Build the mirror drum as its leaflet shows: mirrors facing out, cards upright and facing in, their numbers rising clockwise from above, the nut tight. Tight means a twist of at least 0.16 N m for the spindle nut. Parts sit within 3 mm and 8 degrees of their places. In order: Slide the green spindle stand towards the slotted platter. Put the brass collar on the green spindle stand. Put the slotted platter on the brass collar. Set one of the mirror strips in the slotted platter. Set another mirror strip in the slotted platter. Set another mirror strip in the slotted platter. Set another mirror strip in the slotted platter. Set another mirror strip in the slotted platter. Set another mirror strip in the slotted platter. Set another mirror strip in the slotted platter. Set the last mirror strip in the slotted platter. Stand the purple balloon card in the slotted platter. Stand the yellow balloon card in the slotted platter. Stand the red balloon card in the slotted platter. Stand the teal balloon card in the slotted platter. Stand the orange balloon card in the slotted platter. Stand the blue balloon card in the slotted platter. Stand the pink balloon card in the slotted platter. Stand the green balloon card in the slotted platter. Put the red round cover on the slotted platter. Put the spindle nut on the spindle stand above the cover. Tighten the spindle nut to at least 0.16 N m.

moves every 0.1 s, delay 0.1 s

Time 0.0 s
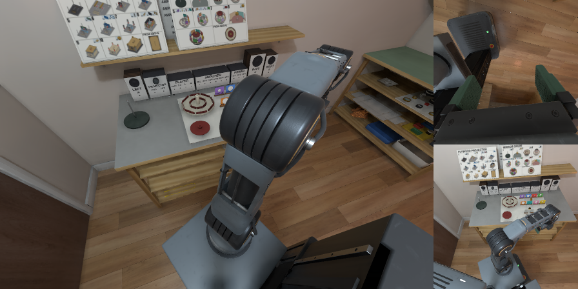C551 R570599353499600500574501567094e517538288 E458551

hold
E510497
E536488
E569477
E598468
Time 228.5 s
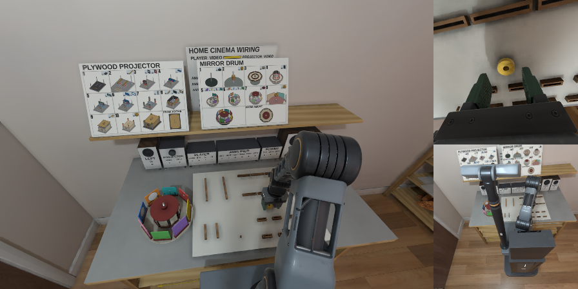C539 R563678353500600500599500510054e551557308 E494539

R501507503
R501513507
R501516508
R500515507
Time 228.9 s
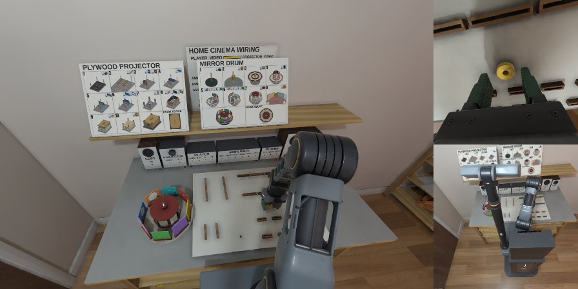C539 R563681354500600500599500510047e551559311 E494539

R500509504
hold
R500500500
R500500500500500500460
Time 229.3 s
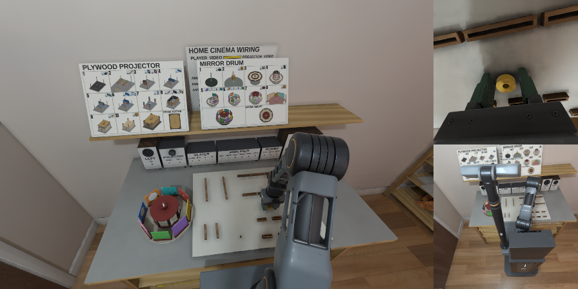C539 R563685356500600500599500510044e552562314 E494539

R500500500500500500460
R500500500500500500460
hold
hold
R500500500500500500464
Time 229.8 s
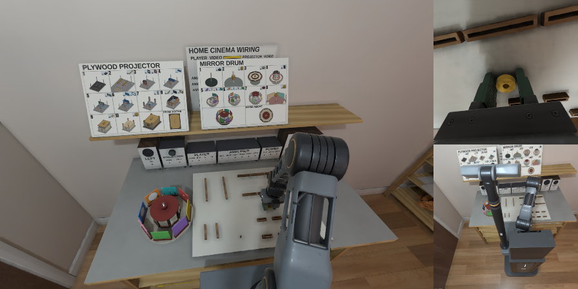C539 R563685356500600500599500510030e552562314 E494539

hold
hold
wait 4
R500492500500499500500
R499485500500498500500
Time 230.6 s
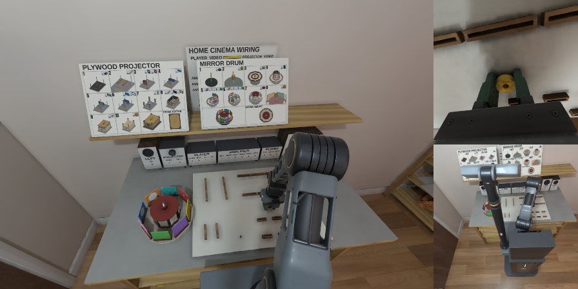C539 R563685356500600500599500511029e552562314 E494539

R496483499500493500500
R491485499500486500500
R479484497500480500500
R466483495500476500500
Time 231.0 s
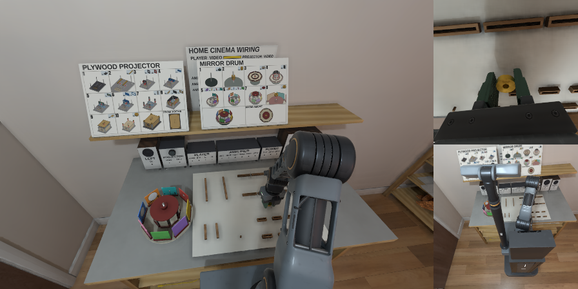C539 R558677356500600500596500529029e548557308 E494539

R454482493500473500500
R447482492499471500500
R445482492499471500500
R444482492500471501500
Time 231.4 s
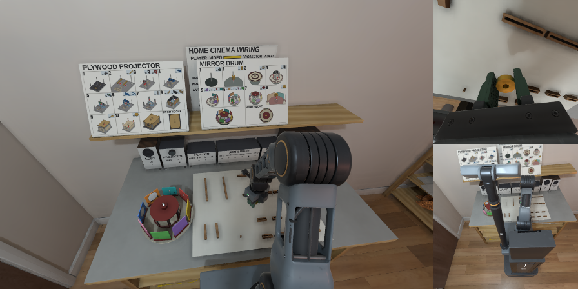C539 R537669353501600500575499566029e538551301 E494539

R444482492500471501500
R444481491500470501500
R444481492500471500500
R444482492499471500500
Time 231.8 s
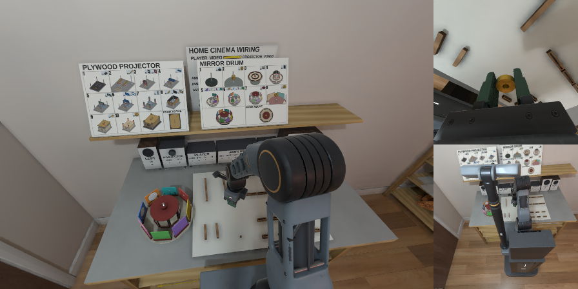C539 R516662349501600500545499589029e532549295 E494539

R444482492499471501500
R444482492499471501500
R444481492500471501500
R443482493500470501500
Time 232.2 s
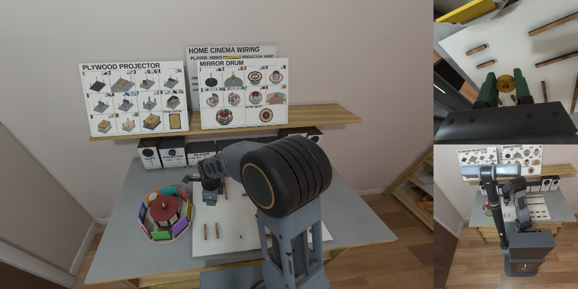C539 R489653345501600500498500600029e523548290 E494539

R443482493500470500500
R444482492500471500500
R445482492500472501500
R447483493499472501500
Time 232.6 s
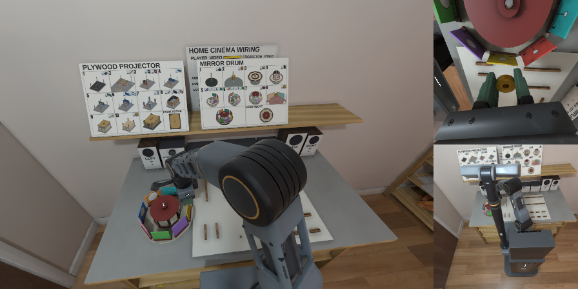C539 R468646342501600500461500592029e517549289 E494539

R453487494499475500500
R461492495500480500500
R474499496500487501500
R485505498500492501500
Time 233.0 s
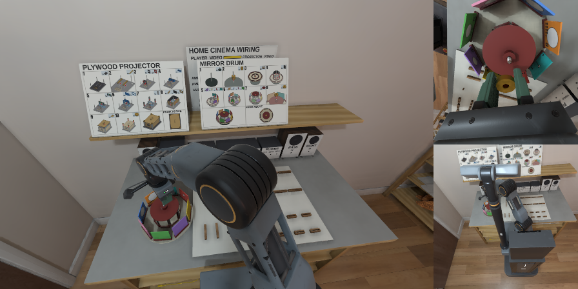C539 R449642340500600500431500573029e507554291 E494539

R494505500
R498502500
hold
hold
R501507501
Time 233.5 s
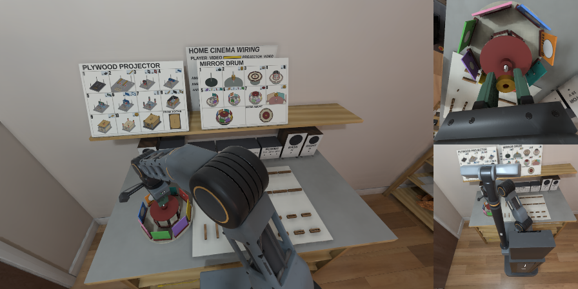C539 R447643339500600500429500570029e506555291 E494539

R502513501
R501514501
R501511500
R501508500
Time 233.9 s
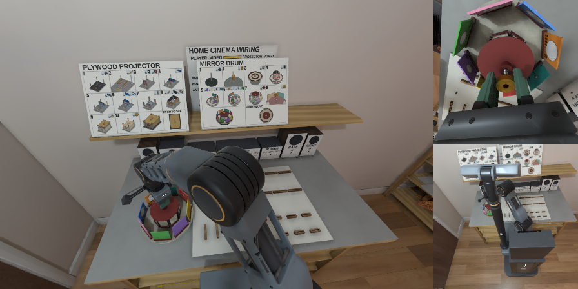C539 R448648340500600500429500571029e504556292 E494539

R500506500
R500503500
hold
hold
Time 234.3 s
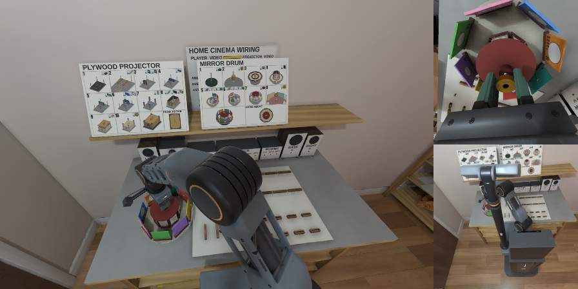C539 R448650340500600500429500571029e504556293 E494539

hold
R501502500
R501504500
R501504501
R501502500500504499500
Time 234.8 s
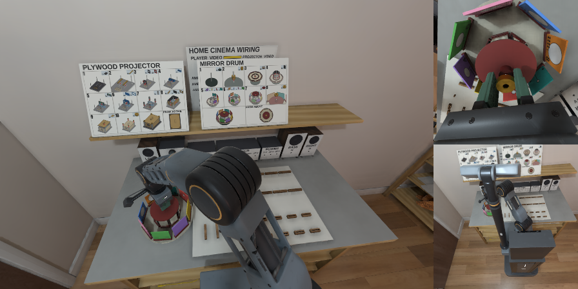C539 R448651340500600500429500571029e503557293 E494539

R501501500500524500500
R501501500500545500500
R501500500500556500500
R501500500500558500500
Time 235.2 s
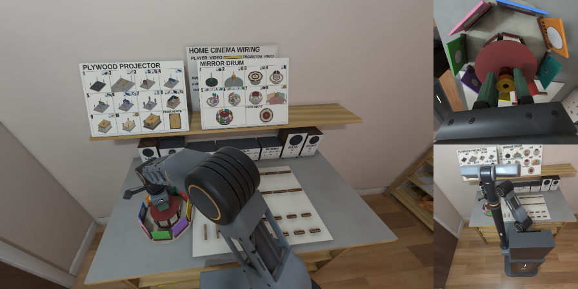C539 R448652340500600500467500594029e503557293 E494539

R501500500500558500500
R502500500500558501500
R502500500500558501500
R501500500500558500500
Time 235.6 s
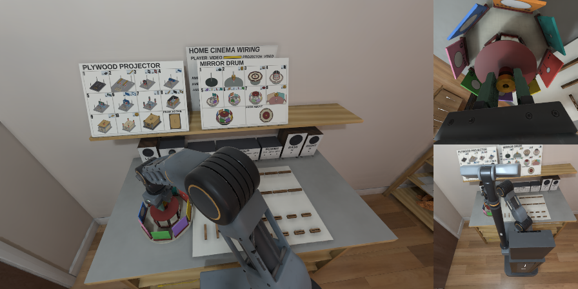C539 R448652340500600500549500587029e503557293 E494539

R501500499499559500500
R501500499500558501500
R501500499500557501500
R501500499499557501500
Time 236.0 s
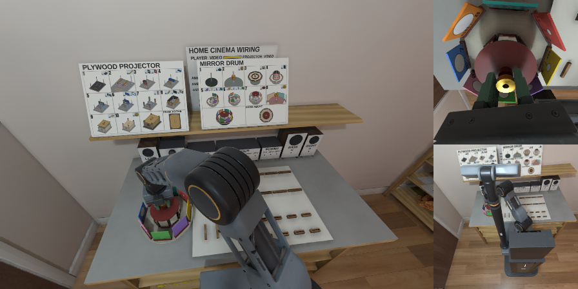C539 R448652340500600501598500519029e503557293 E494539

R501500499499558501500
R501500499500558501500
R501500499500558501500
R500500499500558501500
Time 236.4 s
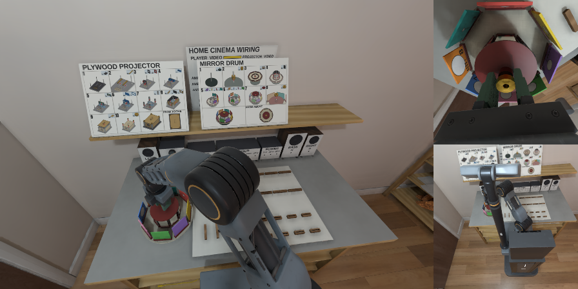C539 R448652340501600500579500439029e503557293 E494539

R500500500500558501500
R500500500500558501500
R500500500500558501500
R500500500501553501500
